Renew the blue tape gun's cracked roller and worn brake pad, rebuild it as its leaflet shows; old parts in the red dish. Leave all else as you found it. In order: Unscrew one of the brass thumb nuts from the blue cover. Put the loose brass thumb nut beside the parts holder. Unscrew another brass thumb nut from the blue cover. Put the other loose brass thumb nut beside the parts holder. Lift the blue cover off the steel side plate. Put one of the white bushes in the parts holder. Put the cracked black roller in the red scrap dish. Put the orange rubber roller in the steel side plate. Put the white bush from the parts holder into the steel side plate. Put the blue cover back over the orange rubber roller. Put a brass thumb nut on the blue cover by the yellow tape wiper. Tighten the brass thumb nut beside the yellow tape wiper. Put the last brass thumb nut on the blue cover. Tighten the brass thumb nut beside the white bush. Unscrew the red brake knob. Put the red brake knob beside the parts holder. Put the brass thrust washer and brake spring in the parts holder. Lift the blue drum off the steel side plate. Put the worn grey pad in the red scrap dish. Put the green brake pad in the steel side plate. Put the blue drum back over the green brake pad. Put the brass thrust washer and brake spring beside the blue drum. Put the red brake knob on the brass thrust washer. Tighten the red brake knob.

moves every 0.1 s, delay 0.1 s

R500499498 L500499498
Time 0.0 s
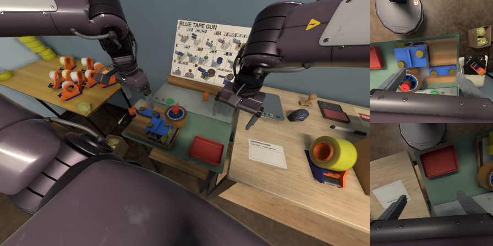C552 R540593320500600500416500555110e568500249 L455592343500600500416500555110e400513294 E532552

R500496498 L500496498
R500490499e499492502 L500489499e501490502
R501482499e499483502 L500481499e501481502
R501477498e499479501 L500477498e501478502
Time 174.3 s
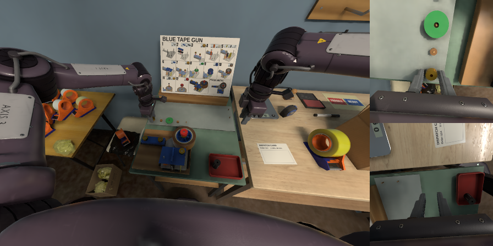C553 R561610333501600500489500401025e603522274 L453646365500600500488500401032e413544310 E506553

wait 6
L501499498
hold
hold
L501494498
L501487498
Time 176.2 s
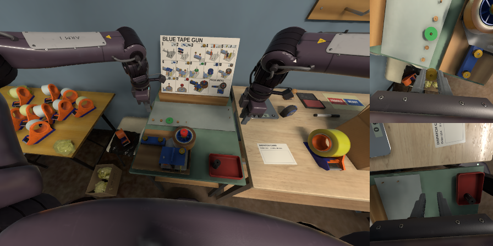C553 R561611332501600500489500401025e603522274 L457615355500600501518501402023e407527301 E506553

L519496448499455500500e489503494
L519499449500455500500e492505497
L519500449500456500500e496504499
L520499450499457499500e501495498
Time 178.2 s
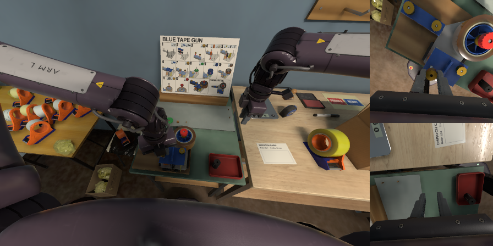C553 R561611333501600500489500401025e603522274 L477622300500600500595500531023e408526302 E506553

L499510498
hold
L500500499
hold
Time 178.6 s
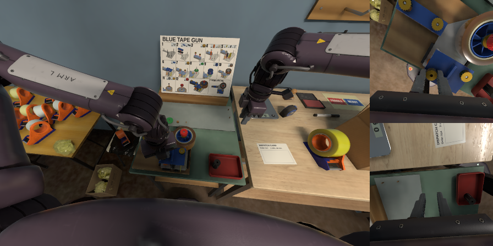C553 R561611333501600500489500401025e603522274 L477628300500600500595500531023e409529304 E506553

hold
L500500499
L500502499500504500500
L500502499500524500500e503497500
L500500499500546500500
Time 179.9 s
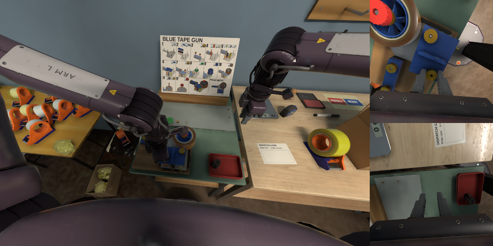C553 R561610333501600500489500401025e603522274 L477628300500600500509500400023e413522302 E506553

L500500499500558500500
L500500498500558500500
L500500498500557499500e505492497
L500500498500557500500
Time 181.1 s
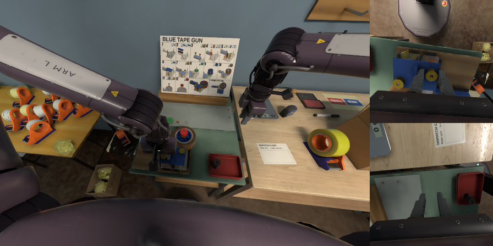C553 R561611333500600500489500401025e603522274 L477629300500600500400500507030e416516300 E506553

L499500500500475500500e498502501
L499499499500452500500
L500499499500443500500
L500499499500442500500e495508503
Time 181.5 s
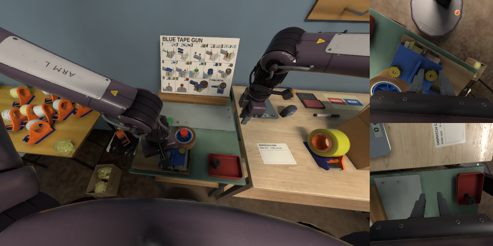C553 R561611333500600500489500401025e603522274 L477628300500600500409500459030e416517300 E506553

L500500499500441500500
L499500499501441500500
L499499499501442500500e496507503
L500499499500442500500
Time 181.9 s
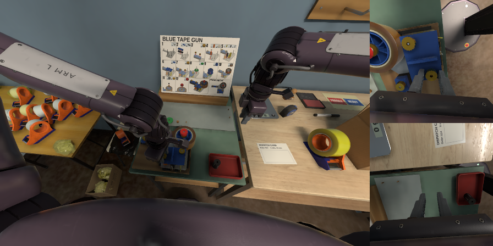C553 R561610333500600500489500401025e603522274 L477628300500600500475500403030e413521302 E506553

L500500499500441500500
L500500499500441500500e497507503
L500500499500442500500
L500499499500442500500
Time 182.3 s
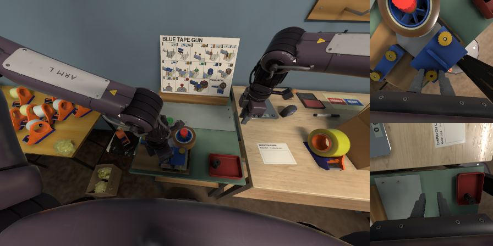C553 R561611333501600500489500401025e603522274 L477628300500600500560500420030e412524303 E506553

L499499499500442500500e497507502
L499500499501442500500
L499500499501441500500
L500500498500441500500e499507502
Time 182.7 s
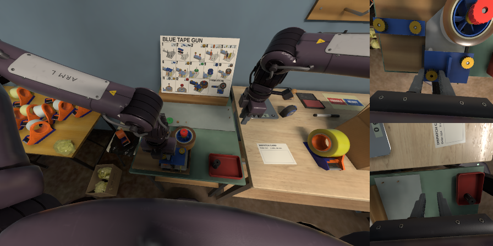C553 R561611333501600500489500401025e603522274 L477629300500600500600500497030e410527304 E506553

L500499499499442500500
L500499499500442500500
L500500499500441500500e499506502
L499500499500441500500
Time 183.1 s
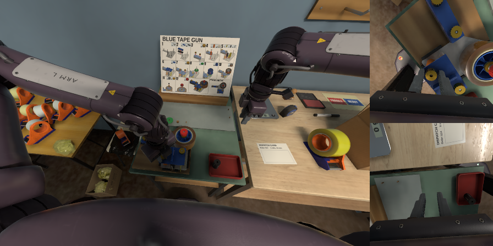C553 R561610333500600500489500401025e603522274 L477628300500600500565500576030e409531305 E506553

L500499499500441500500
L500499498500442500500e500505502
L500500499500442500500e502499501
L500500499500441500500e502495500
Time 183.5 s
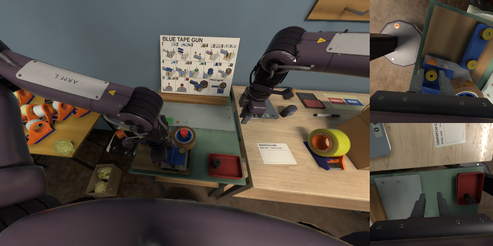C553 R561610333501600500489500401025e603522274 L477628300500600500480500598030e409533305 E506553

L500499499500442500500e501497500
L499499499500446500484
L499500499500466500500
hold
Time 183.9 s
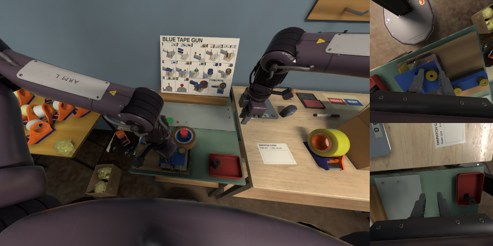C553 R561611333501600500489500401025e603522274 L477628300500600500415500552030e409533305 E506553

hold
hold
L500499499500500500500
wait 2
L500499499500525500490e501496499
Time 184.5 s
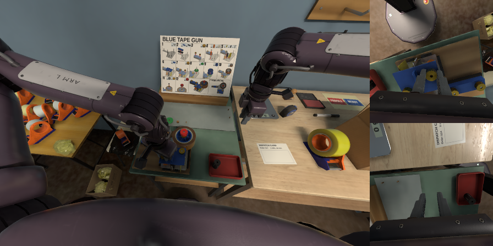C553 R561611333501600500489500401025e603522274 L477628300500600500413500549022e409533305 E506553

L500499499500550500500
L500499499500558500500e502493498
L500499499500558500500
L500499499500558500500e502494499
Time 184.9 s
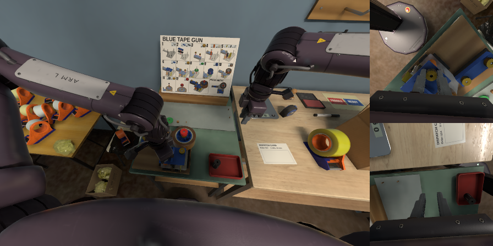C553 R561610333501600500489500401025e603522274 L477628300500600500456500590022e410531305 E506553

L500499499500559500500
L500499499500559500500e503492498
L500499499500558500500
L500499499500558500500
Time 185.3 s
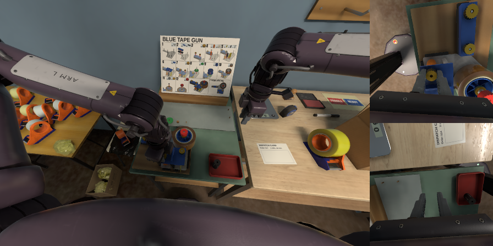C553 R561611333501600500489500401025e603522274 L477629300500600500542500591022e410528304 E506553

L500499499500558500500e504492498
L500499499500559500500
L500499498500559500500
L500499498500558500500e504492497
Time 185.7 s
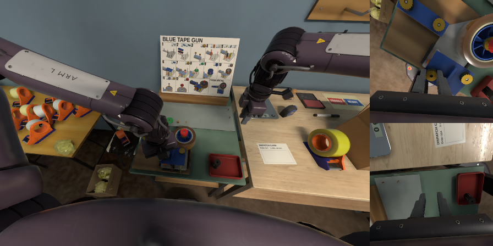C553 R561611333501600500489500401025e603522274 L477629300500600500597500524022e412525303 E506553

L500499499500559500500
L500499499500559500500
L500499499500558500500e504491498
L500499499500558500500
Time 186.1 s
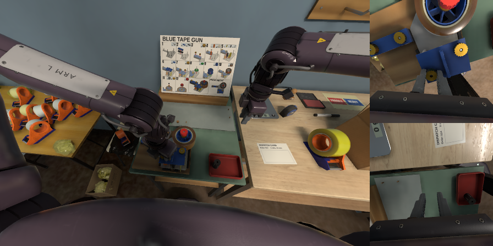C553 R561610333501600500489500401025e603522274 L477628300500600500579500438022e413522302 E506553

L500499499500559500500
L500499499500559500500e504491497
L500498499500558500500
L500498499500558500500
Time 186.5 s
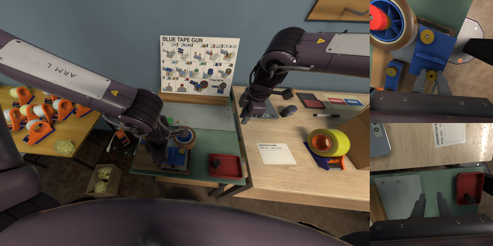C553 R561611333501600500489500401025e603522274 L477629300500600500501500400022e415518300 E506553

L500498499500559499500e497503500
L500498499500559500500
L500498499500558500500
L500498499500558500500
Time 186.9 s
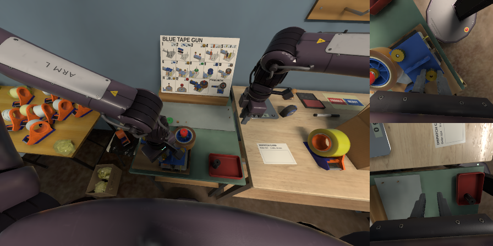C553 R561610333501600500489500401025e603522274 L477629300500600500422500437022e416517300 E506553

L500498499500555500515e505492496
L500498499500534500508
L500498499500511500500
hold
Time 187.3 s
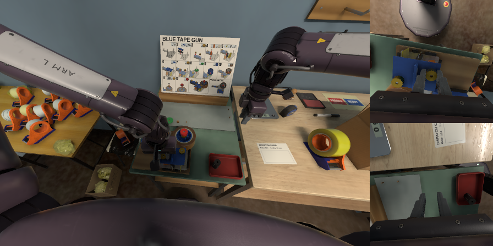C553 R561610333501600500489500401025e603522274 L477628300500600500400500505028e417514299 E506553

hold
hold
L499500499500496500500
L499500499500475500500
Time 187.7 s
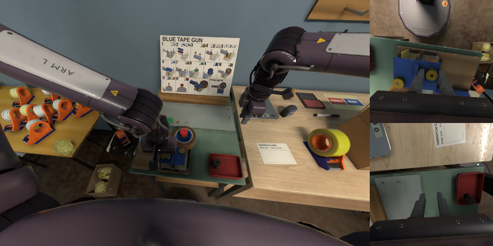C553 R561610333500600500489500401025e603522274 L477628300500600500400500506030e417514299 E506553

L500500499500453500500
L500499499500443500500e496507504
L499499499500442500500
L499500498501442500500
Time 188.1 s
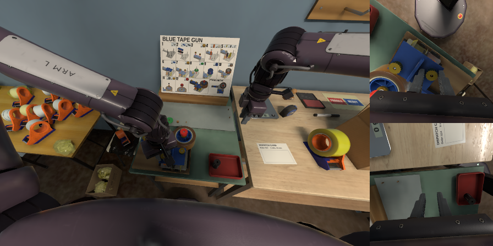C553 R561610333501600500489500401025e603522274 L477628300500600500414500449030e416517300 E506553

L499500498501441500500e496508503
L500499499500441500500
L500499499500442500500
L500500499500442500500e497508504
